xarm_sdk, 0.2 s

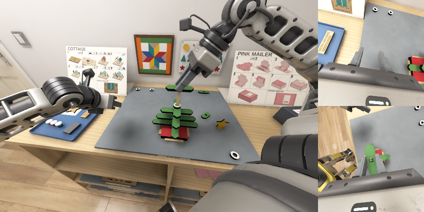R 343 -261 237, 31 39 -87, 79 -62 0, 25. L 525 -61 119, 53 -47 -70, -67 -75 0, 44. Base. Head -31 39. Camera 113 -44 403, 66 -40 -63, -52 -86 0
right.set_servo_cartesian([342.8, -260.8, 237.4, 179.9, -29.9, 52.0])
right.set_gripper_position(195)
left.set_servo_cartesian([524.7, -60.8, 118.6, 179.9, -45.2, -41.7])
left.set_gripper_position(337)
base.move(0.0, 0.0, 0.0)
head.move(-31.1, 39.3)

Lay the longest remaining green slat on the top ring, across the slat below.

right.set_servo_cartesian([342.9, -261.3, 234.1, 179.9, -29.9, 52.0])
right.set_gripper_position(0)
left.set_servo_cartesian([524.0, -61.4, 118.8, 180.0, -45.2, -41.9])
